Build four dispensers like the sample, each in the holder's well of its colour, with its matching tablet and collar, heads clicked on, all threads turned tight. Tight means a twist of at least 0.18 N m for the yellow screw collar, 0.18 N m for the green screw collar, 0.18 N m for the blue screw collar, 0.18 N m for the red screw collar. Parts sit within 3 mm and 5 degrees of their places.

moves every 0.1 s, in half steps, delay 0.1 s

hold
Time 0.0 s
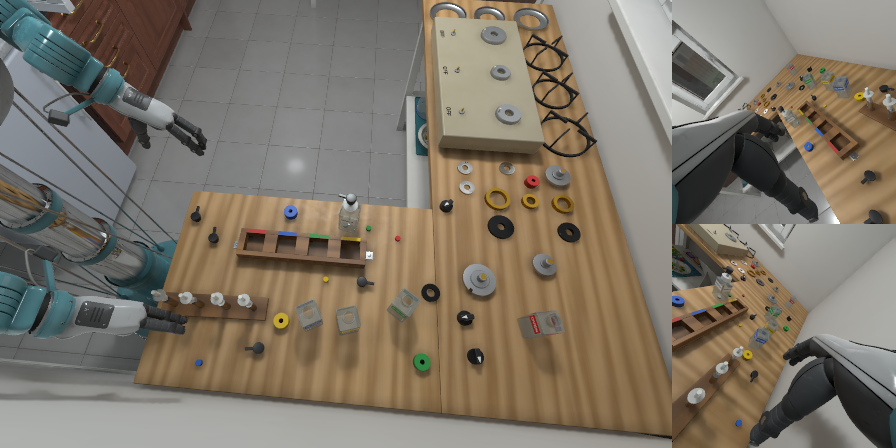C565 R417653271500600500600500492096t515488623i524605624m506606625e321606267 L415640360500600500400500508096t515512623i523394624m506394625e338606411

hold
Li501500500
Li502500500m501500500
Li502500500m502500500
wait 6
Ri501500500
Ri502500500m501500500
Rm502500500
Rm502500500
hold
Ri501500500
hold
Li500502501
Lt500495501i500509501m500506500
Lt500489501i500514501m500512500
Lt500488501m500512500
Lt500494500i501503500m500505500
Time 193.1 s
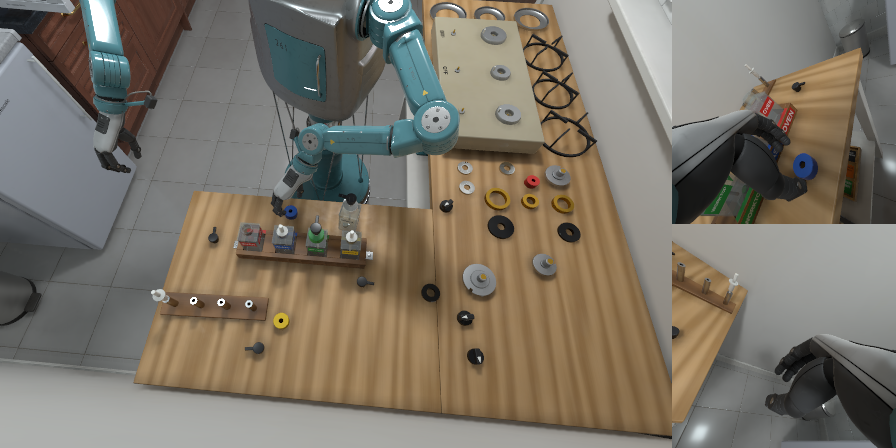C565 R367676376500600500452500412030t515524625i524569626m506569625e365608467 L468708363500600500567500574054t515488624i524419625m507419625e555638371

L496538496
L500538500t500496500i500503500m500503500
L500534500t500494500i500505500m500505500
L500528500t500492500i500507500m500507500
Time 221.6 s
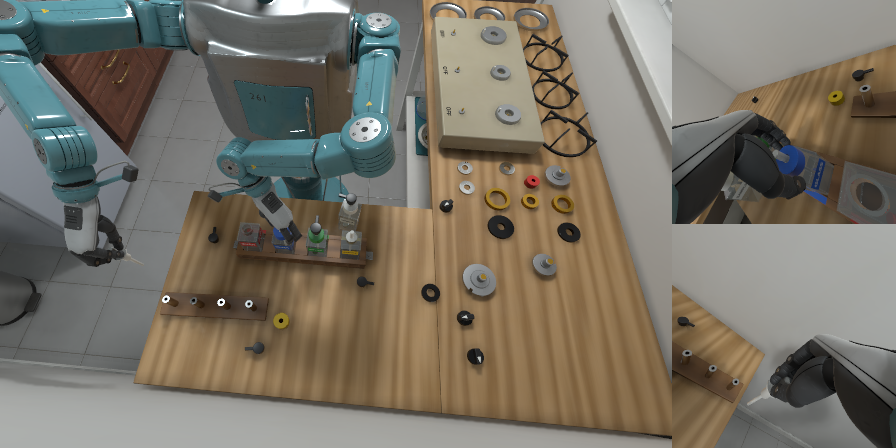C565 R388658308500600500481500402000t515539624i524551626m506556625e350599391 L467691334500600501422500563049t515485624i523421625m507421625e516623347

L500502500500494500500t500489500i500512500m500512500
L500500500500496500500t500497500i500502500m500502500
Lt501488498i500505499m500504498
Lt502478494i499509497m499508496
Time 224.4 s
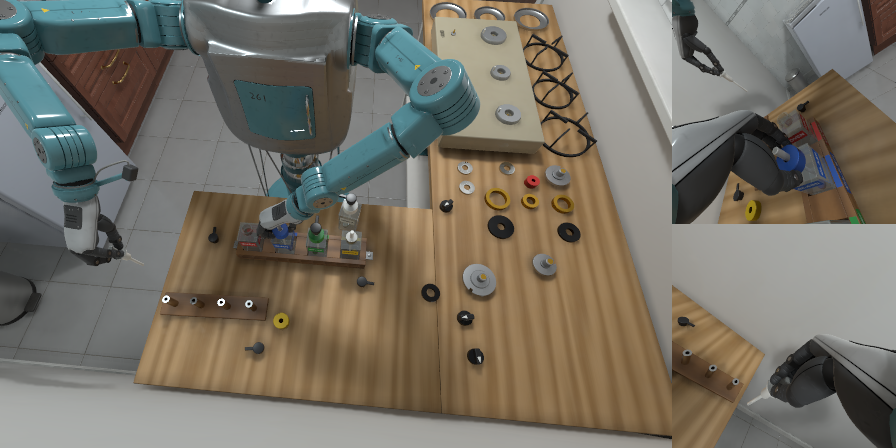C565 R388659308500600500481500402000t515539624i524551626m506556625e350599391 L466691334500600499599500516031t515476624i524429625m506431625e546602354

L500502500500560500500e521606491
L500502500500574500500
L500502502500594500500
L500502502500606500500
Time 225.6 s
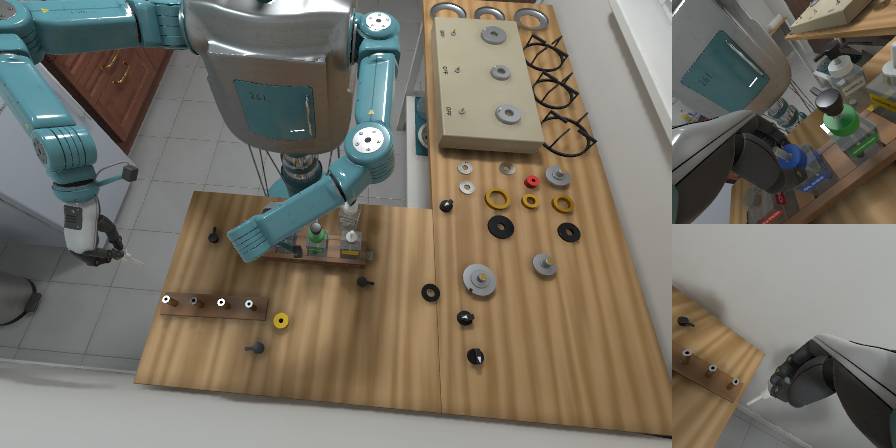C565 R388659308500600500481500402000t515539624i524551626m506556625e350599391 L466692334498600501492501400030t523477624i523429625m506434625e518630347

Lt491474492m500507497
hold
Lt490474492
hold
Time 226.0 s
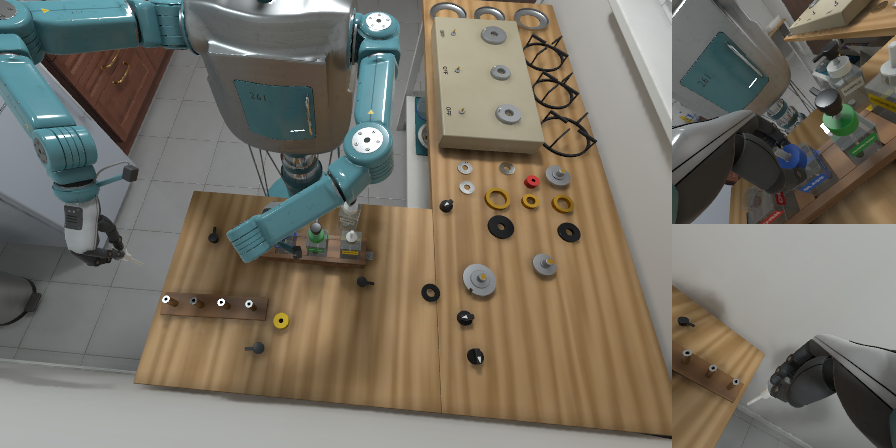C565 R388659308500600500481500402000t515539624i524551626m506556625e350599391 L466692334498600501492501400030t522477624i523429625m505433625e517630347

Lt490475492
hold
Lt489475491m501508497
hold
hold
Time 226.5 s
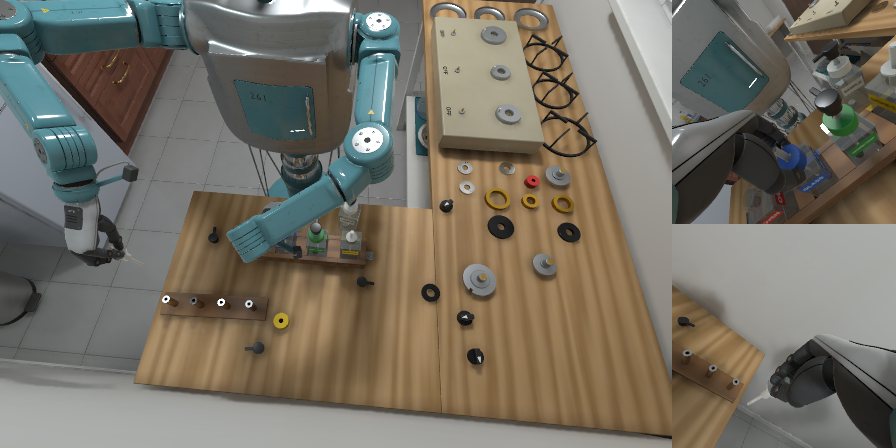C565 R388659308500600500481500402000t515539624i524551626m506556625e350599391 L466692334498600501493501400030t519477624i523429625m505433625e517630347

L504502500498504498500t495478494i500513497m501507498
Lt496490498i500506499m500503499
Lt500501500i500499500m499500500
Lm500499500
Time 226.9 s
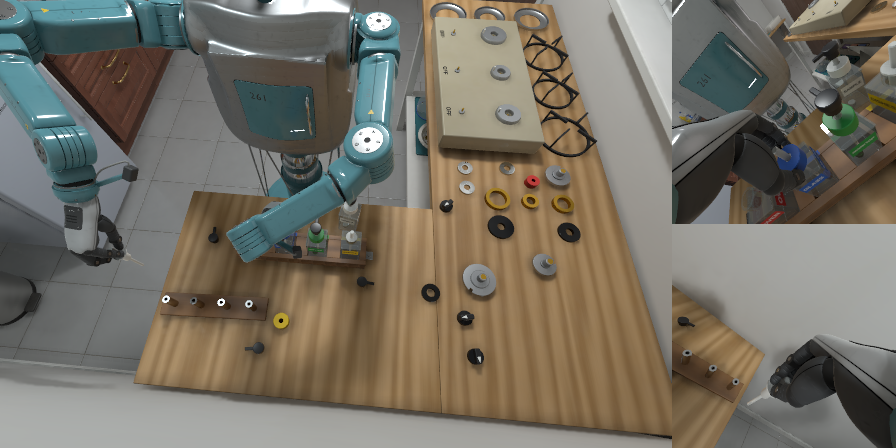C565 R388659308500600500481500402000t515539624i524551626m506556625e350599391 L466692334498600501492501400032t518478624i523429625m506433625e517630347

Lt500501500i500498500m500498500
L500500498t500501500i500498500m500497500
Lt500503500i500496500m500496500
Lt498509500i500491500m501487500
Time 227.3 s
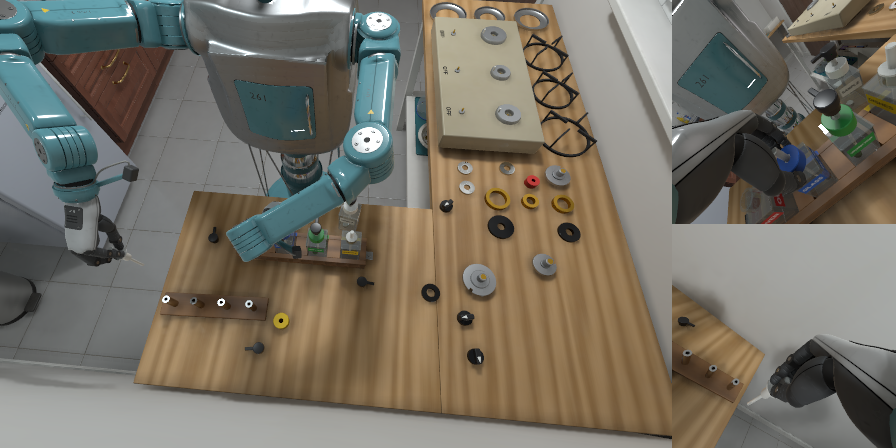C565 R389659308500600500481500402000t515539624i524551626m506556625e350599391 L466692334499600500491500400037t519480624i523426625m505430625e517630347

Lt497508500i501493500m501489500
hold
L500500500t498501500
Lt499500500
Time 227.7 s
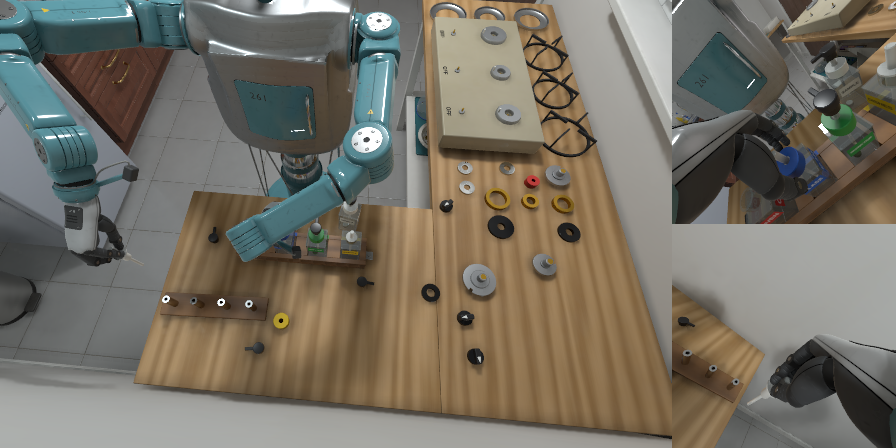C565 R389659308500600500481500402000t515539624i524551626m506556625e350599391 L467692334499600500491500400054t516488624i523419625m506419625e517629347

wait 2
R519500510500494500500 L500474500
R543500521500488500500 L500442500
R564498531500484500500 L502416500e508452499
R577500537500480500500 L504406496500494500500t500497500i500503500m500503500e510448501
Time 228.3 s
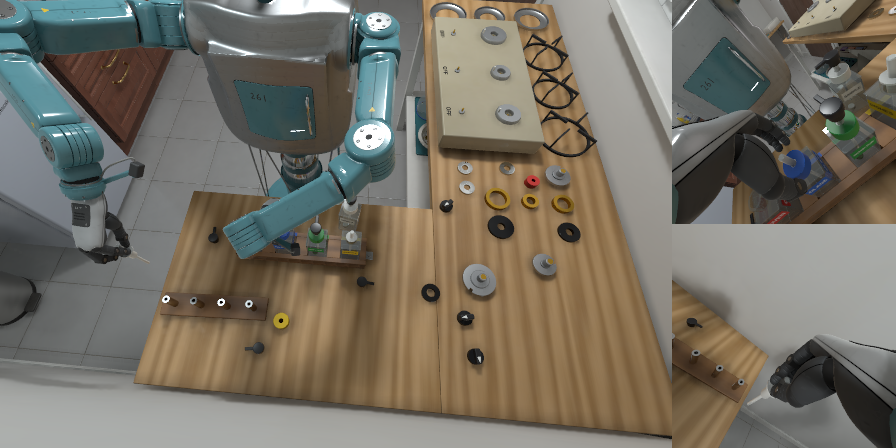C565 R391659309500600500484500401000t515539624i524551626m506556625e350599391 L466688334499600500491500400054t515488624i524419625m506418625e518627347

R584500542500478500500 L510428485500470500500t500496500i500502500m500501500e524462499
R588500542500478500500 L515464476502442500500t500488499i500506500m500505499e544482499
R590500542502478500500 L521494469502424500500t500499500i500501500m500501500e567498502
R588502542502478500500 L522512465500414500500t500491499i500506499m500506499e579506505
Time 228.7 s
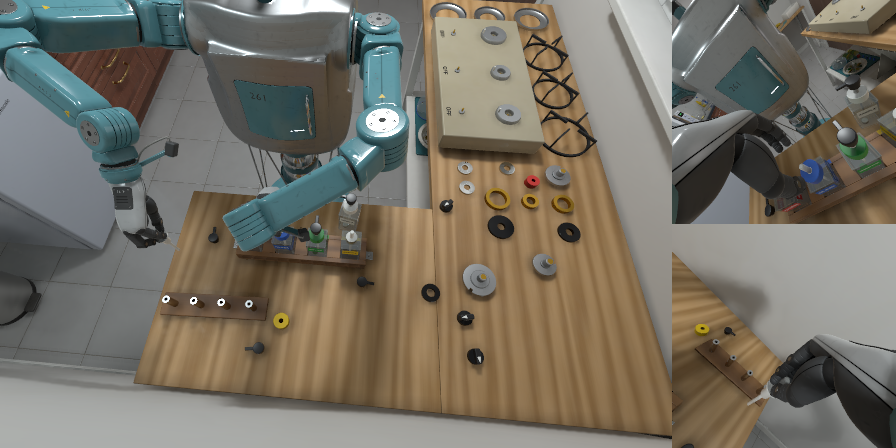C565 R410658319500600499501499400000t515539624i524551626m506556625e353596389 L468671331499600500513500401046t515483624i524422625m506421625e524618347

R586500542500478500500 L520520465500410500500t500504501i500499500m500500501e582506508
R586498542500478500500 L520522465502408500500e582504514
R584500542500478500500 L522522463500408500500e581502519
R579500539500480498500 L524522463500410500500t500502500e577500523
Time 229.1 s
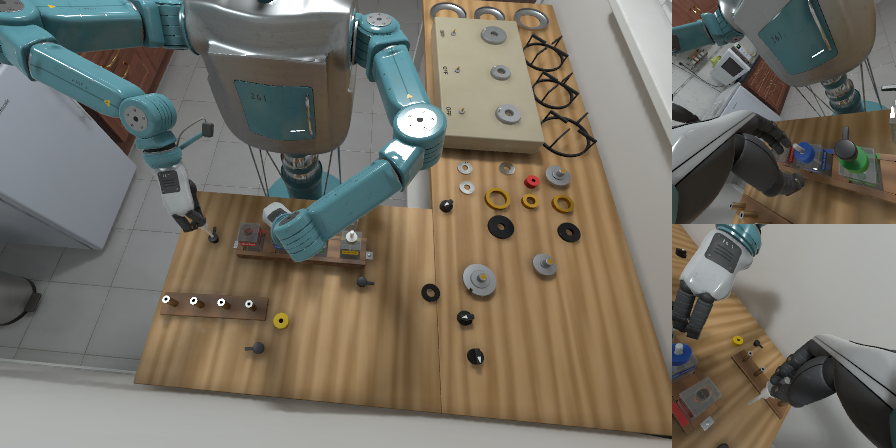C565 R429659328500600500518500402000t515539624i524551626m506556625e361593384 L473674324500600500572500430044t515482625i524423625m506423625e541619349

R564500531502484498500 L524522463500410500500e570492526
R545500521502488500500 L522522463500410500500e557482525
R522502512 L520522463500408500500e543470523
L520522465500410502500e529458521
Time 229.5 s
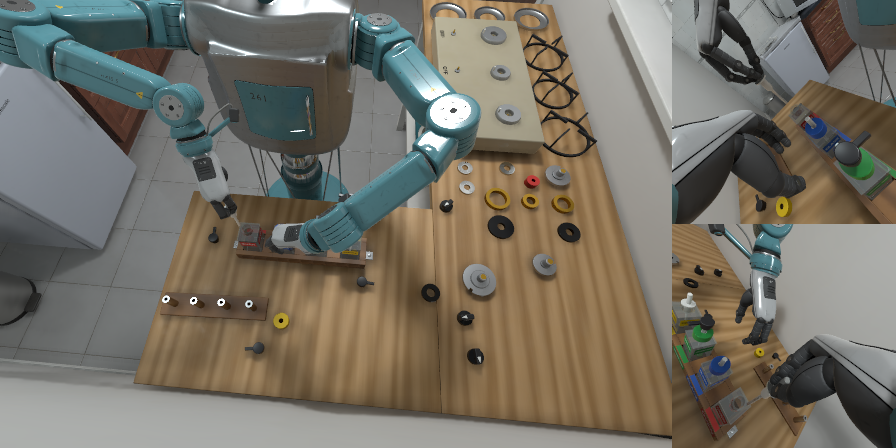C565 R443659335500600500530500404000t515539624i524551626m506556625e368591380 L478679316501600500600499491047t515484625i524422625m506422626e555617354

L518518468498420502500e508446513
L515518472498432500500e481436506
L513516474500438500500e462430502
R500500500 L514514478502440500500e462446500
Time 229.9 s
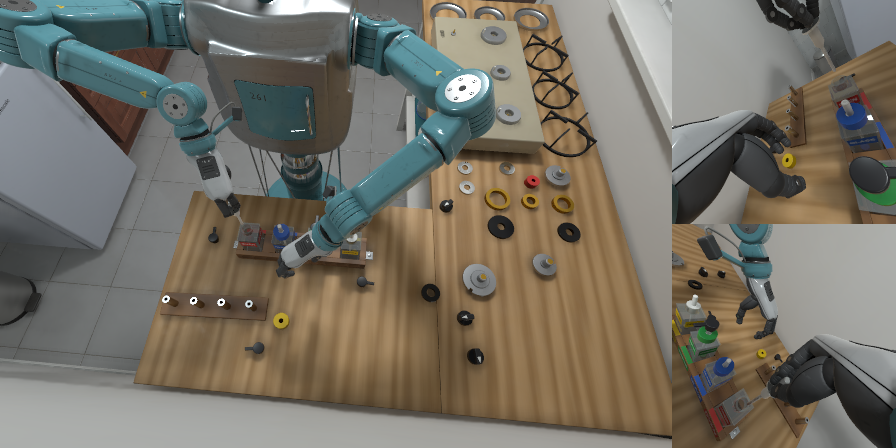C565 R444659336500600500530500405000t515539624i524551626m506556625e368591380 L482683309500600500590500544047t515484625i524422625m506422626e557606357

L514512478502444500500e480480498
L512514478500446500500e503522494
L513516472498436500500e515554488
Re498502500 L518518468498422500500e510570485
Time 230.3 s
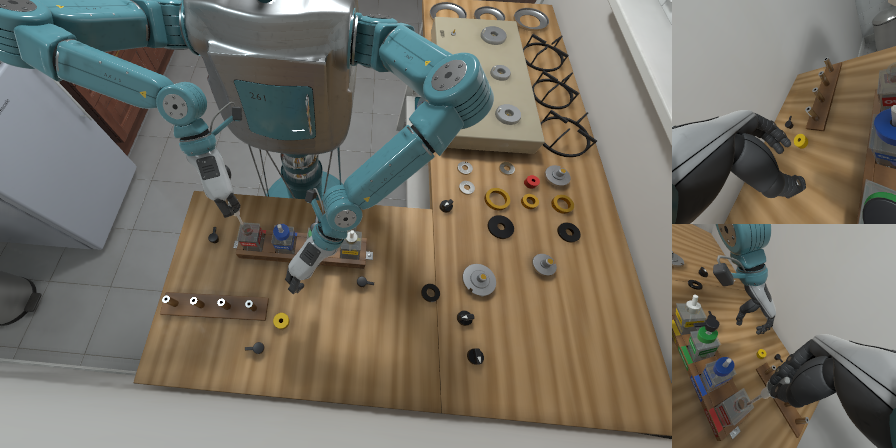C565 R444659336500600500530500405000t515539624i524551626m506556625e369591380 L485687304500600501560499580047t515484625i524422625m506422626e552602357

L519516470498428500500e496558484
L513510476498446500500
L507506487500468500500
hold
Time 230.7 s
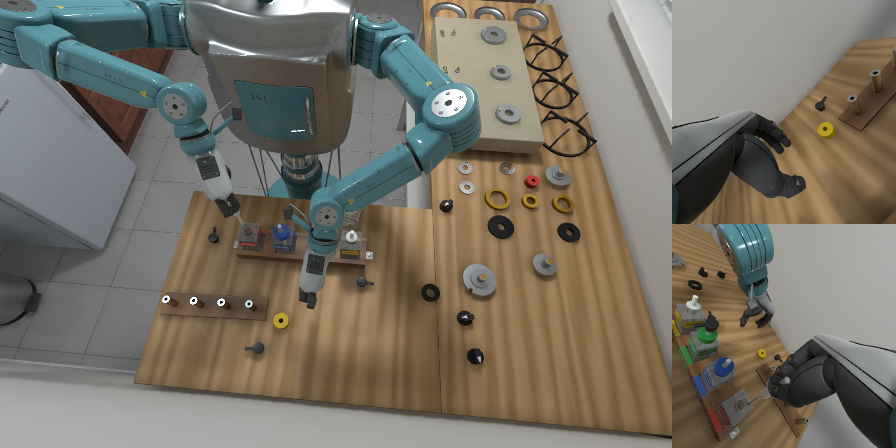C565 R444658336500600500530500405000t515539624i524551626m506556625e368591380 L488690298500600500514500599047t515484625i524422625m506422626e552613354

L500502500
hold
hold
hold
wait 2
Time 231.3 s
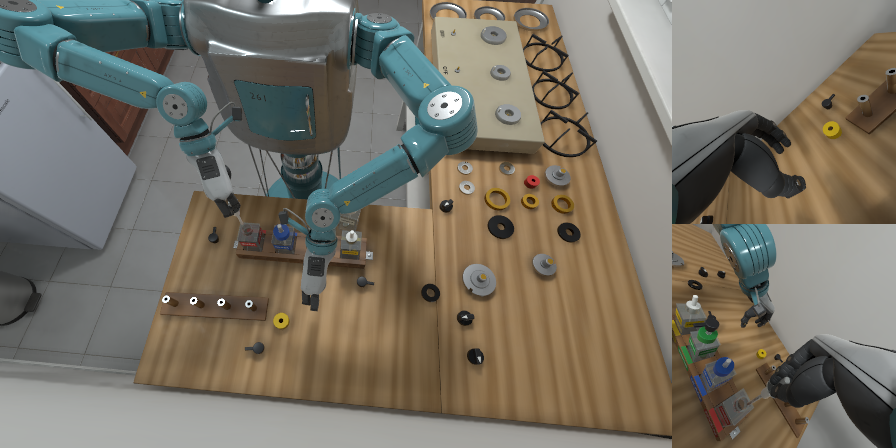C565 R444659336500600500530500405000t515539624i524551626m506556625e368591380 L489691298500600500509500600047t515484625i524422625m506422626e551613353

hold
R498514502495498495500
R498530504493498491500
R498548504495500493500
R500562502
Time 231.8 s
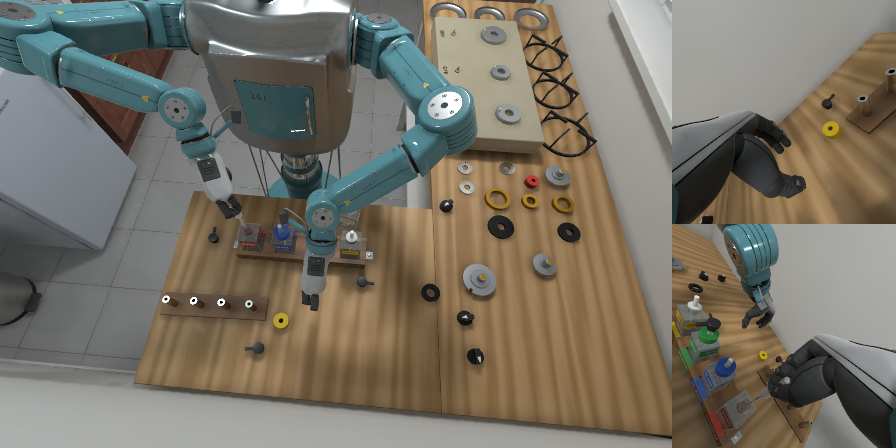C565 R444663336504600497531496405000t515539624i524551626m506556625e366594379 L489691298500600500509500600047t515484625i524422625m506422626e551613353

R502570500
R500572500
R500568500e506540481
R500560500e508534485 Le500500500
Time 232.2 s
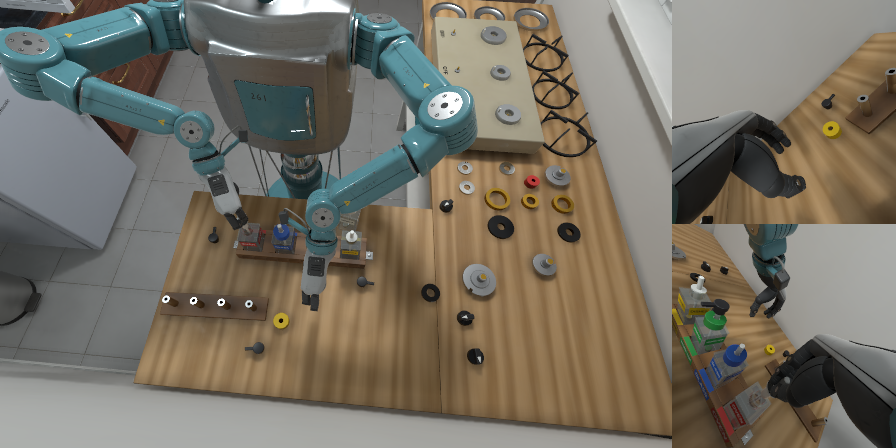C565 R444678336505600497531496405000t515539624i524551626m506556625e367604375 L489691298500600500509500600047t515484625i524422625m506422626e551613353

R500544500
R500530500t499504498m500497498
R500516500t500501500i500499500m500499500
R500506500t500499500i500501500m500501500
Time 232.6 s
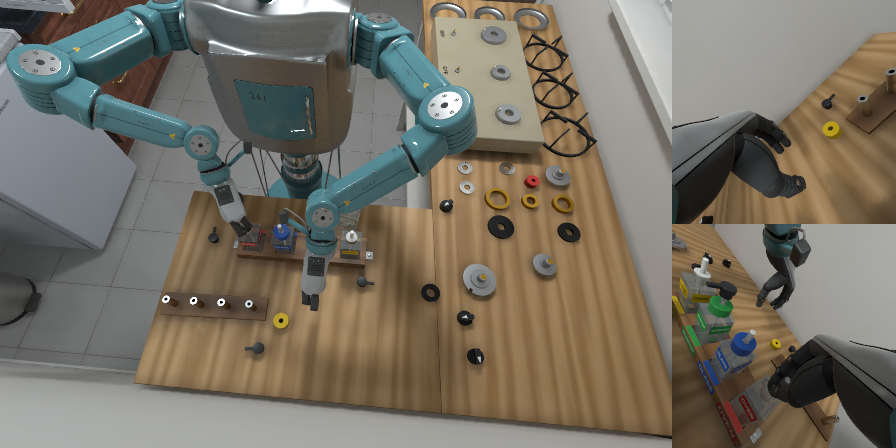C565 R444687336505600497531496405000t515538624i524551626m506556625e368610372 L489691298500600500509500600047t515484625i524422625m506422626e551613353

Rt500499500i500502500m500501500
Rt500498500i500503500m500502500
Rt500498500i500503500m500502500
R500500500t500495500i500508500m500506500
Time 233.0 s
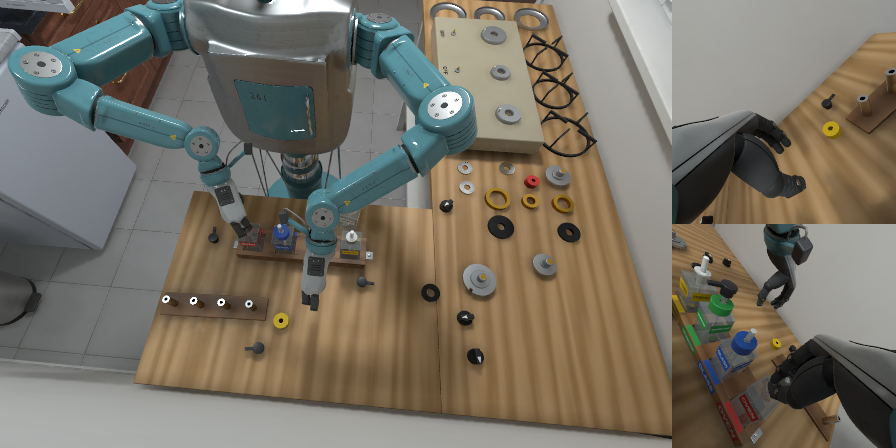C565 R444687336505600497531495405004t515536624i524553626m506558626e368611372 L489691298500600500509500600047t515484625i524422625m506422626e551613353

Rt500490500i500515500m500511500
Ri500512500m500508500
Rm500504500
Rt501498500
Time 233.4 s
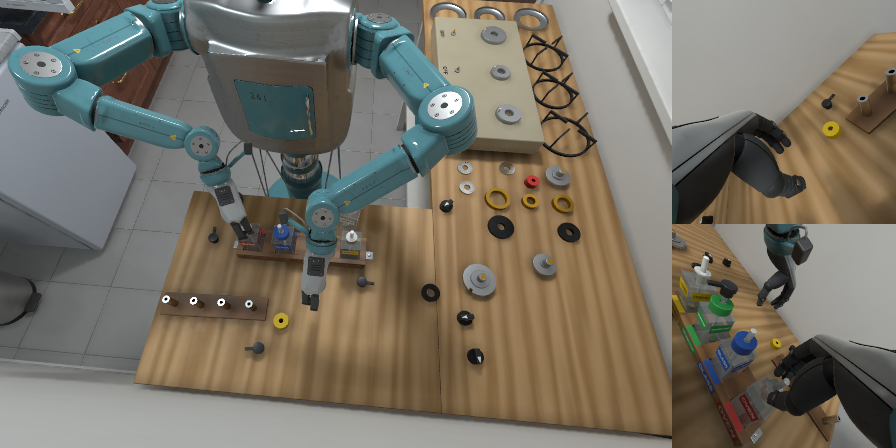C565 R444687336505600497531495405025t514527624i524567626m506568626e368611372 L489691298500600500509500600047t515484625i524422625m506422626e551613353

hold
hold
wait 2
R500478500 L485510492500502500500
R496456500t500498500i500502500m500502500 L466522484500506500500
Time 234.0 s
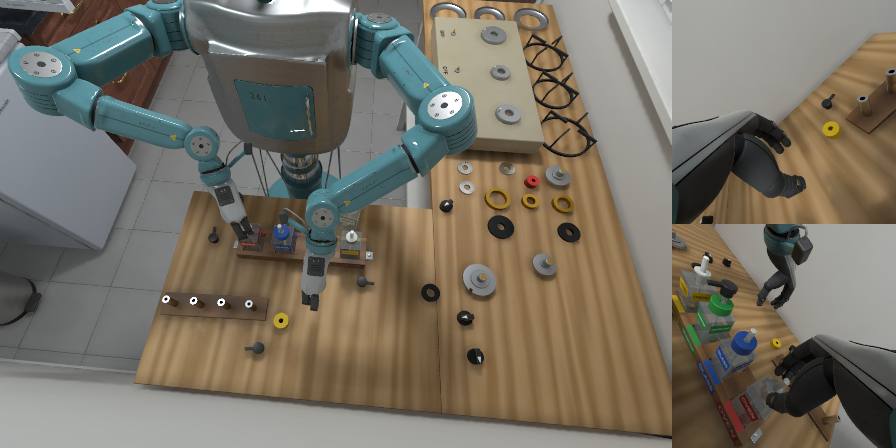C565 R444687336505600497531496405026t515526624i524568626m506568626e368611372 L488691297500600500509500600047t515484625i524422625m506422626e551613353

R474444505500494500500t500492500i500508500m500508500 L449532476498508500500
R451450510500486502500e449458548 L438538469498510500500
R429478514500478502500 L432540468500510500500
R415512516502474504500 L434538470500510500500e430532486
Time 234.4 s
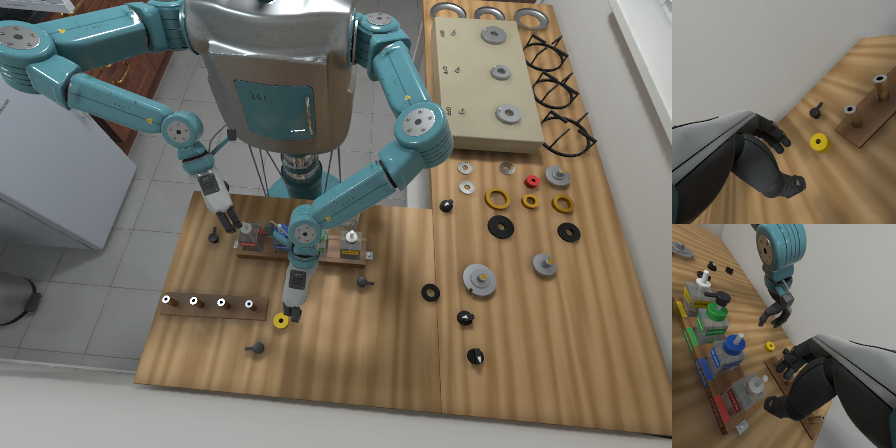C565 R437676337504600497537495407040t515520624i524575626m506575626e361603378 L477698292500600500516500599047t515484625i524422625m506422626e541619349

R411530517502474504500 L449532474498508500500e445526492
R413536516502474504500e431534567 L466522482498506500500
R423548515502474504500e440556557 L483510492
R437564513500476504500e455564546
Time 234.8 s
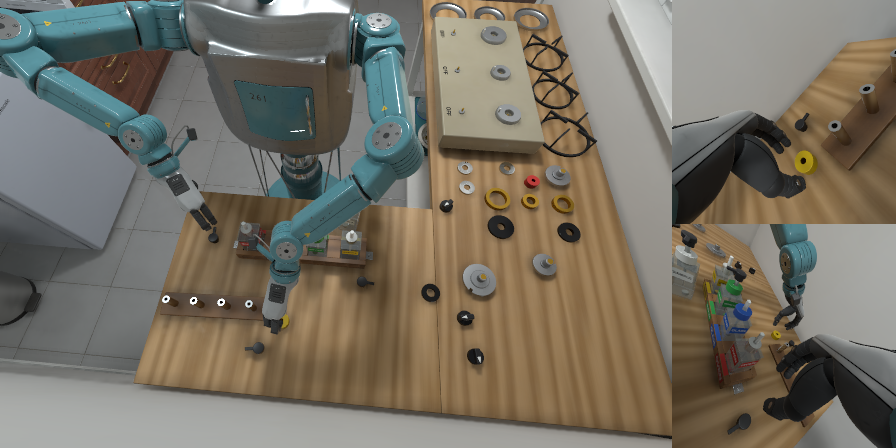C565 R418683341502600499555498416042t515518624i524576626m506576626e345607393 L467704287500600500521500598047t515484625i524422625m506422626e529625347

R461578509500482504500e478562519
R480584502500488504500
R492572501500492502500
R498550500
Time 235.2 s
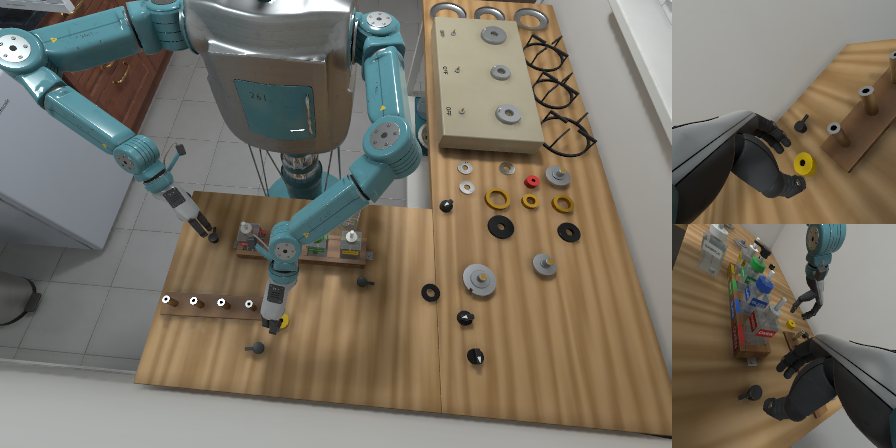C565 R411699343500600500565500424042t515518624i524576626m506576626e340620398 L467704287500600500521500598047t515484625i524422625m506422626e528625347

R500526500 L500500500
hold
hold
hold
hold
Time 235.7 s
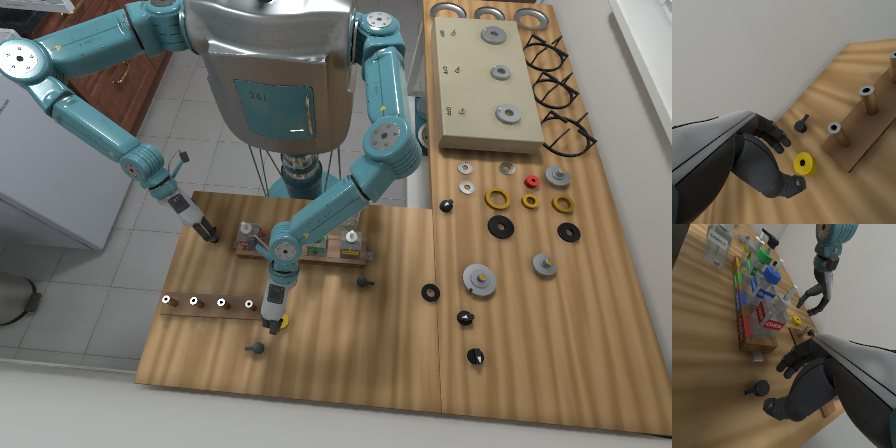C565 R410704343500600500565500424042t515518624i524576626m506576626e340624397 L467704287500600500521500598047t515484625i524422625m506422626e528625347

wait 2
L499514488
L497526478
L498534480
L499536488
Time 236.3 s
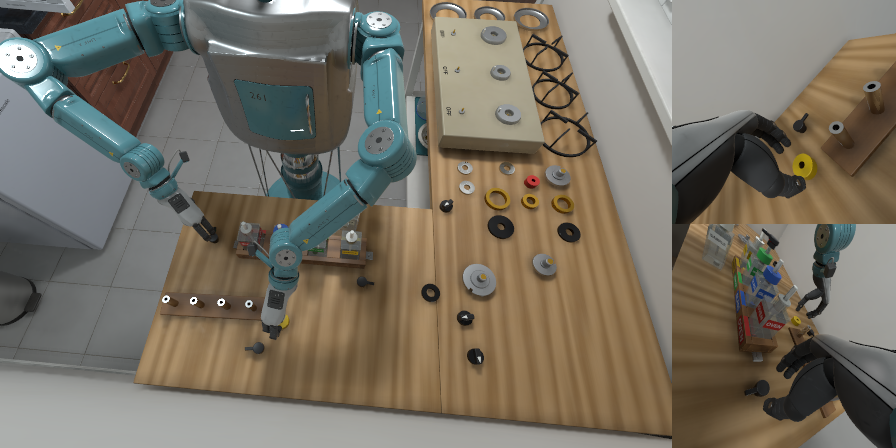C565 R410704343500600500565500424042t515518624i524576626m506576626e340624397 L466708284500600500521500598047t515484625i524422625m506422626e526628347

L500538496e496540502
L500538498t500497500i500503500m500503500
L502534498t500493499m500503499
L500526500t500497500i500502500m500502500
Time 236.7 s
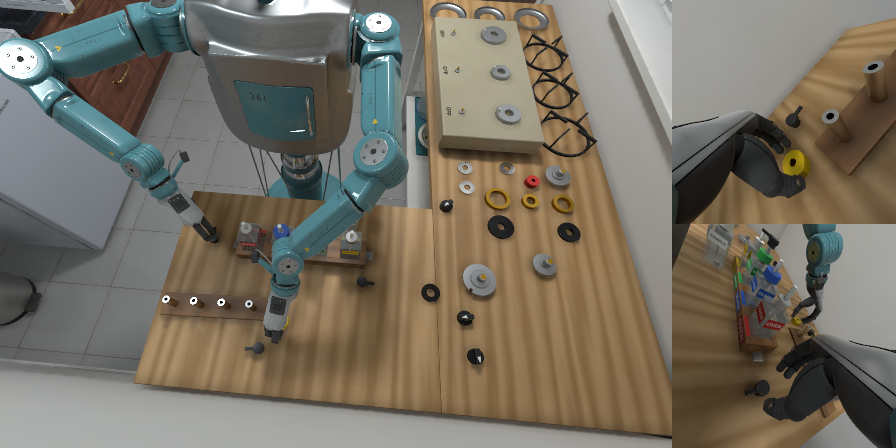C565 R411704343500600500565500424042t515518624i524576626m506576626e340624397 L466716283500600500521500598044t515483625i524424625m506424626e524636348

L500518502t500495500i500505500m500505500
Li500505500
L500502498t500496500i500505500m500505500
Lt500499500i500501500m500501500
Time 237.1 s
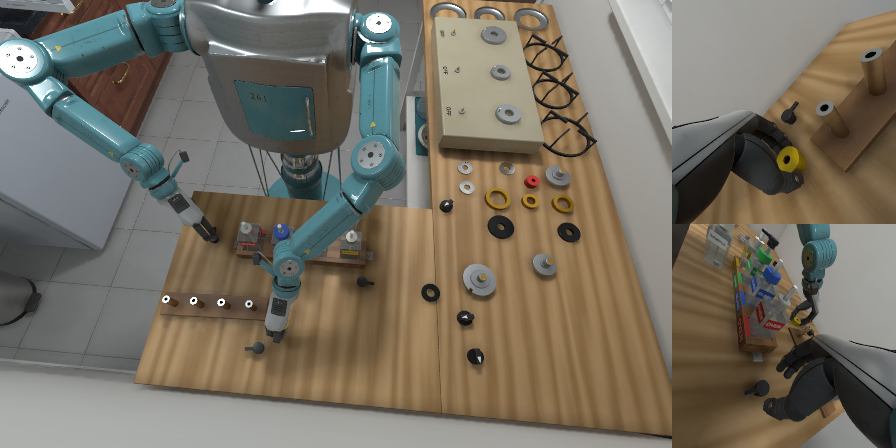C565 R410704343500600500565500424042t515518624i524576626m506576626e340624397 L466719283500600500521500598035t515478625i524428626m506428626e523639348

Lt501489497i499504499m500505498
Lt502479494i499509498m500509497
R502504500 Lt502474492i499512497m500512496
R509518493
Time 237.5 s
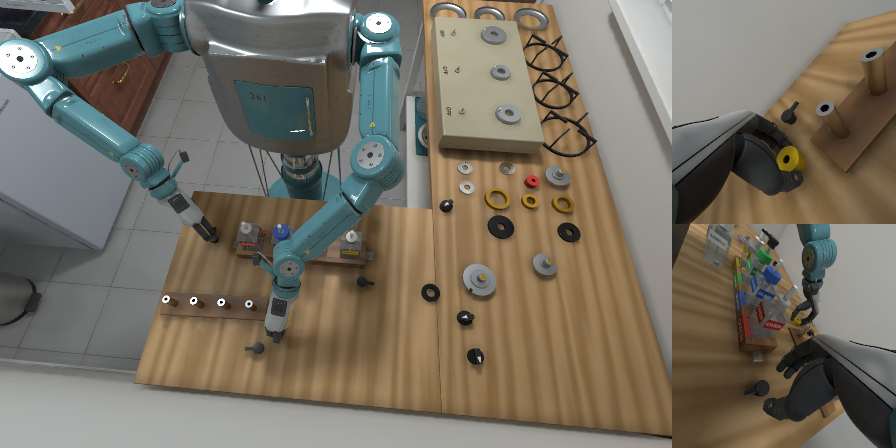C565 R411704343500600500565500424042t515518624i524576626m506576626e340624397 L466719283500600500521500598032t516476624i524429625m506429625e522639348

R513534488 Lt501475493i498513497m499513496
R511544491 L500500500
R505544495t500503500i500496500m500496500
R502540498500502500500t500506500i500494500m500494500
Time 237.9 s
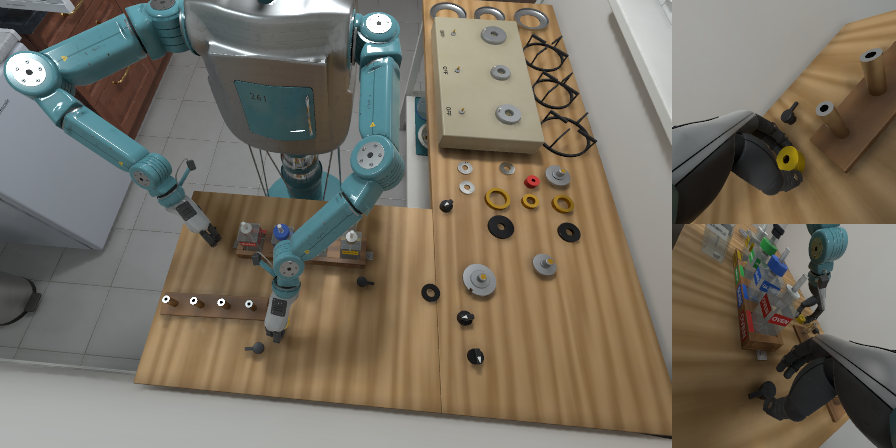C565 R413712341500600500565500424042t515518624i524575626m506576626e342628393 L466719283500600500521500598031t515476624i524429625m505429625e522639348

R500534500t500508500i500492500m500492500
R500522500500500500500t500511500i500489500m500489500
R500510500t500509500i500493500m500494500
Rt500504500i500494499m500494499
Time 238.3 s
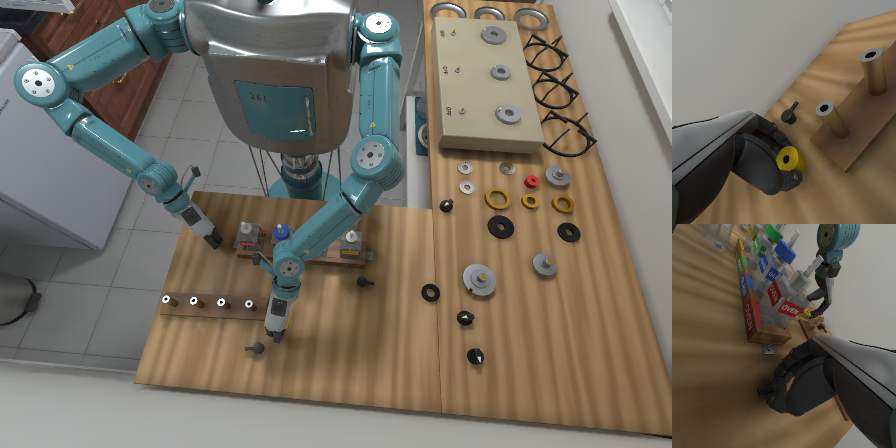C565 R413718341500600500565500424022t515528625i524565626m506565626e343633392 L466719283500600500521500598031t515476624i523429625m505429625e522639348

Rt500508497i499495498m500495497
Rt501518494i498491497m500491496
Rt502523492i498490497m499490496
Rt502518495i499492498m500492497
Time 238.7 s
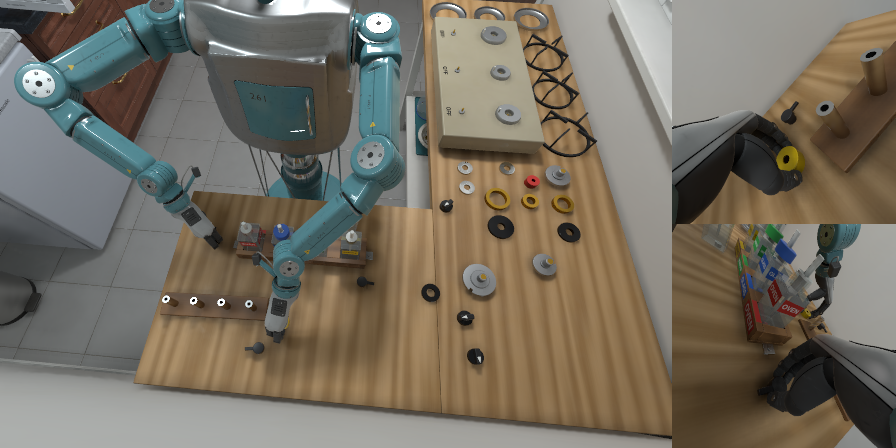C565 R413718341500600500565500424019t515529624i524563625m506564625e344633392 L466719283500600500521500598031t515476624i523429625m505429625e522639348

Rt502517495m500492497
R500488500e500484498 L500486500
R500466500i498492497 L500460500
R496440498 L502430502
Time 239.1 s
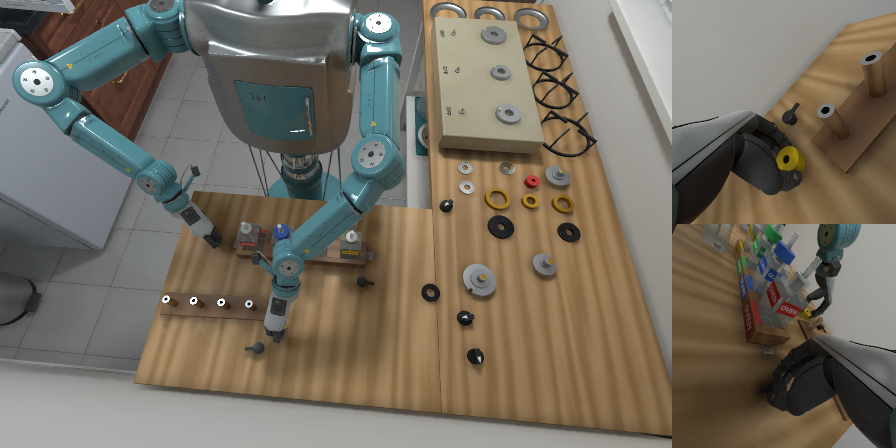C565 R413716341500600500565500424019t515529624i524563626m506564625e343632392 L466717283500600500521500598031t515476624i523429625m505429625e523638348

R488420497500502500500 L505408505e532440496
R475412493500512500500 L518402516500498502500e548430500
R458414487500528500500 L540414535502492500500e565434506
R446420482502540500500 L559434555502486500500e576442513
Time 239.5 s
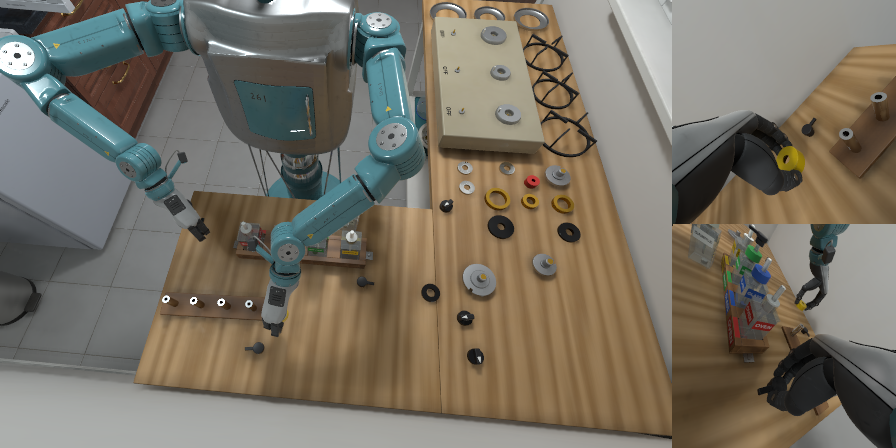C565 R409699339500600500560500420019t515529624i523563625m506564625e340622396 L469698285499600499519501598031t515476624i523429625m505429625e530626347

R437426479502544500500t501518494i499491497m499491496 L568448564502484500500
R435430477500542500500t502521493i499490497m499490496 L573456570502484500500
R433430478500542502500t502523491i498489496m500489495 L575458570502484500500
R433430478500542502500t502521493i498490497m500490496e491476529 L575460570502484500500e577470537
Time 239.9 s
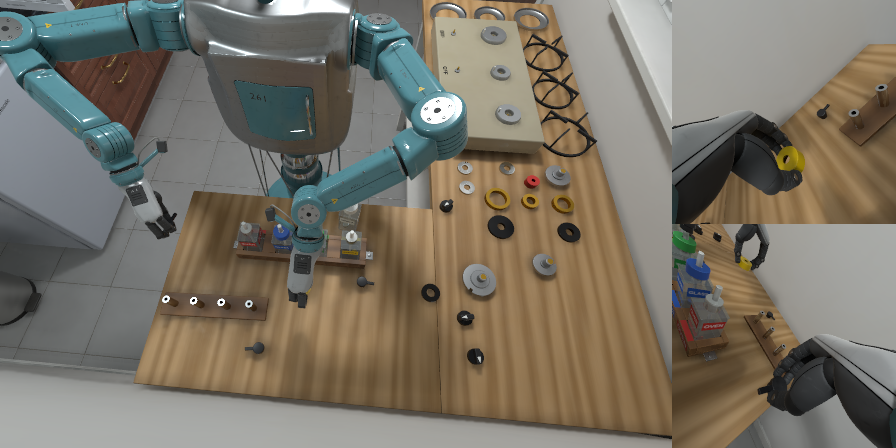C565 R395683335501600500531500405019t515529624i524563625m506564625e336617405 L484686299499600500508500600031t515476624i523429625m505429625e548615352

R435432479500540500500t501517494i498491497m500491496e495478523 L575460570502484498500e575470541
R446440482500534500500t501520493i499490497m500490496e498482516 L575460572502484498500e572476546
R458454487500526502500t501516495i499492498m500492497e499486510 L575458572502484500500e573478554
R475472491500516502500e500490504 L575460570502482500500
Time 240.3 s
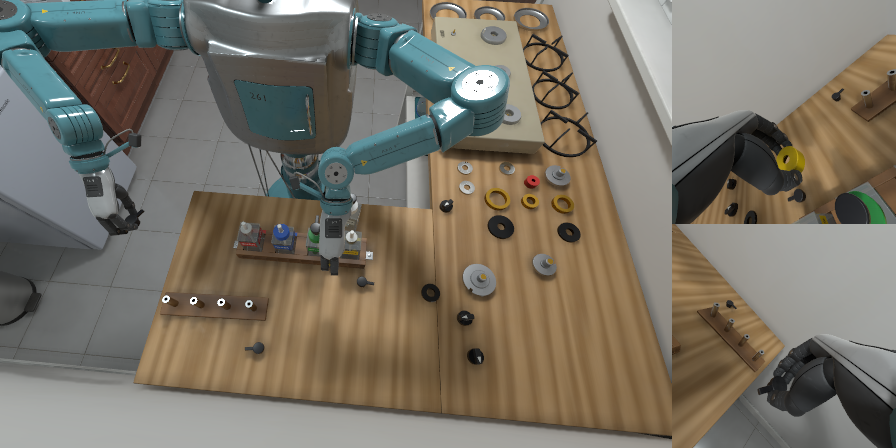C565 R382669331501600500504500400019t515529624i524563625m506564625e334612411 L500677315499600499496501600031t515476624i523429625m505429625e564609361

R489488495 L574460568502482500500
R498500498500502500500 L561478557502486498500
L539508538502490498500
L520522518
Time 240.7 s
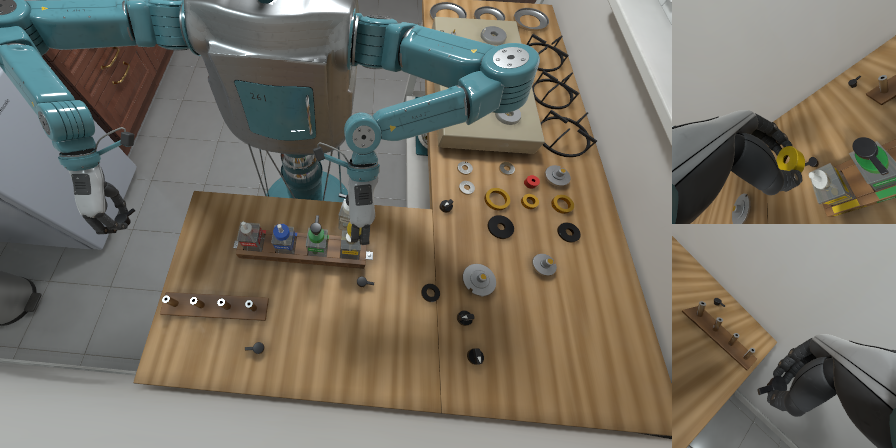C565 R380667330500600500499500400019t515529624i524563625m506564625e334611412 L514671328499600499485501599031t515476624i523429625m505429625e579608374

R500500500 L507514505
hold
hold
hold
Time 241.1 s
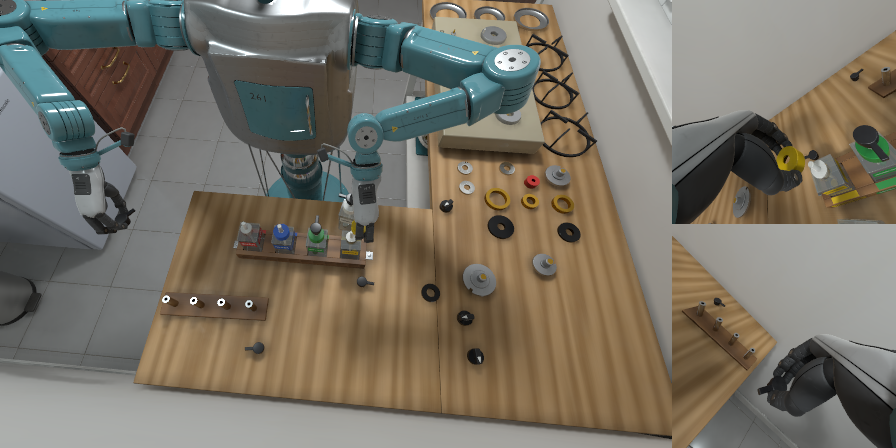C565 R380667330500600500499500400019t515529624i524563625m506564625e334611412 L515674330500600500484500599031t515476624i523429625m505429625e580610375

hold
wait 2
L486514504
L474530505
L478540503
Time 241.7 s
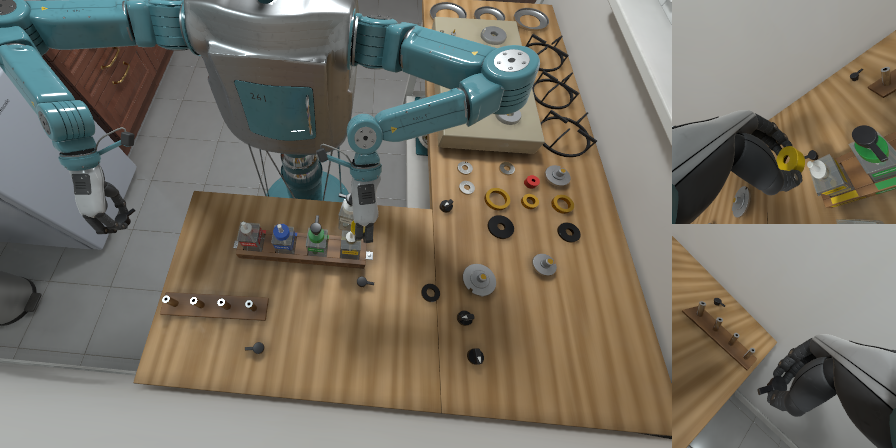C565 R380666330500600500499500400019t515529624i524563625m506564625e334611412 L514675330500600500484500599031t515476624i523429625m505429625e579610374

L490542501e486514482
L498536502e491510489
L500524502498500500500
L500514500
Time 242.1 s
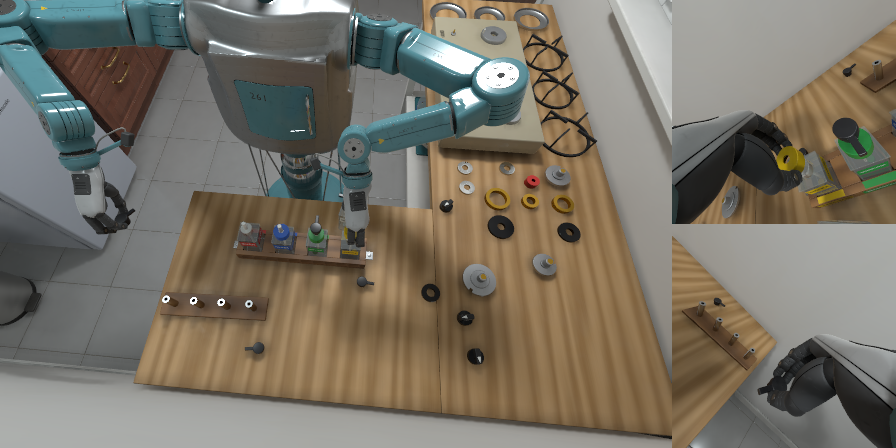C565 R380667330500600500499500400019t515529624i524563625m506564625e334611412 L511683330500600500484500599031t515476624i523429625m505429625e576612369

hold
hold
hold
L500506500
L500514500
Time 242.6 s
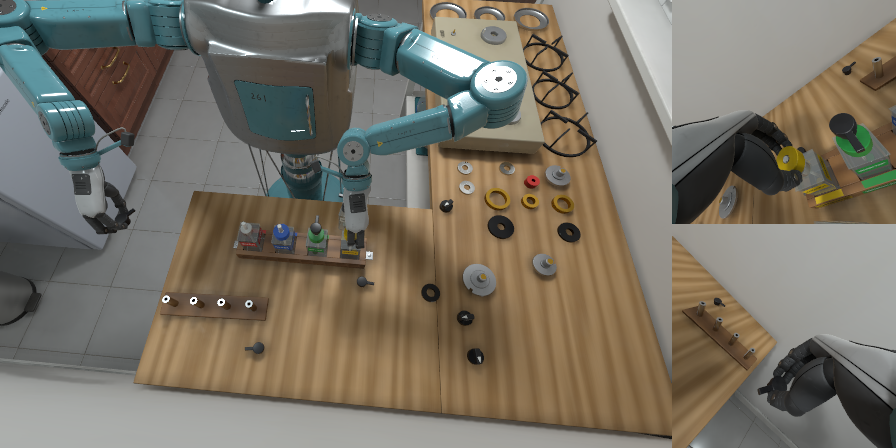C565 R380667330500600500499500400019t515529624i524563625m506564625e334611412 L511685330500600499484501599031t515476624i523429625m505429625e575613369

L500516500
L500514500500494500500
L500508500500474500500
L500504500500450500500
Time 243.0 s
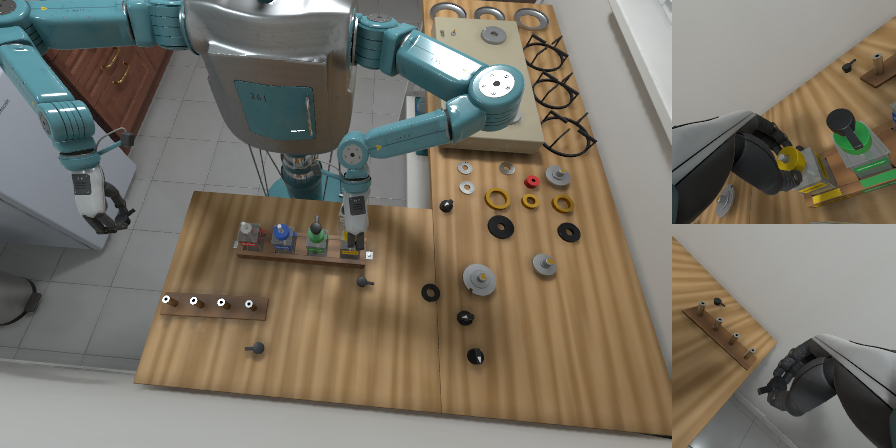C565 R380667330500600500499500400019t515529624i524563625m506564625e334611412 L511687330500600499483500599031t515476624i523429625m505429625e575615368

L500500498500438500500e445498458
L498500498500436500500
L500498498500438500500
L500500500500438500500
